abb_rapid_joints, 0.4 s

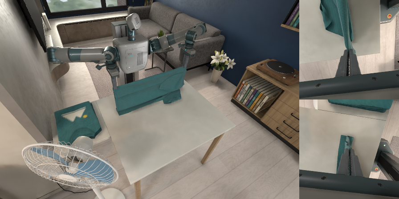R joints 137 58 -111 124 -60 93 -29, 438 -305 254, 0 0 -100, -100 0 0, 5. L joints 137 62 -110 125 119 -96 -30, 428 326 255, 1 0 -100, -100 0 -1, 3. Torso joints 527. Base. Camera 1298 -513 968, -62 36 -70, 47 88 3
T_ROB_R: MoveAbsJ [136.7,58.1,-111.4,123.6,-60.1,93.1,-28.5], vmax, fine, tool0;
T_ROB_R: g_MoveTo 4.7;
T_ROB_L: MoveAbsJ [136.7,61.8,-110.0,124.5,119.2,-95.9,-29.6], vmax, fine, tool0;
T_ROB_L: g_MoveTo 3.5;
Set_torso [526.9];
Set_base [0.0,0.0,0.0];

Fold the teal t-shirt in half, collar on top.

T_ROB_R: MoveAbsJ [130.2,54.4,-114.7,116.7,-65.7,88.7,-33.3], vmax, fine, tool0;
T_ROB_R: g_MoveTo 2.0;
T_ROB_L: MoveAbsJ [129.2,58.2,-112.1,117.7,113.4,-91.9,-34.2], vmax, fine, tool0;
T_ROB_L: g_MoveTo 0.0;
Set_base [-0.1,0.1,0.0];
